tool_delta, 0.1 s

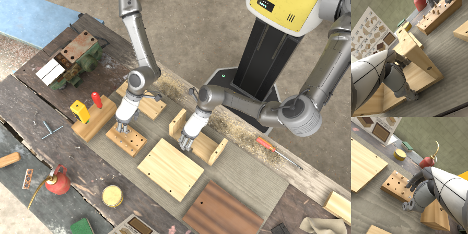R -161 1170 474, 0 100 0, -61 0 -79, 43, tips 13 19 134, 25 80 136, 7 78 135, -11 44 71. L 86 1227 443, 7 99 -8, 61 2 79, 84, tips 10 -1 135, 25 -101 136, 7 -101 136, -11 -97 132. Base. Camera 2055, 2 92 40, 100 -2 0

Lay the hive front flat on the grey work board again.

R500500500500500500483t502509500i500489500m500489500r500500500 L500500501500500500485t499461497i499524500m500514499r500499500 B500500500
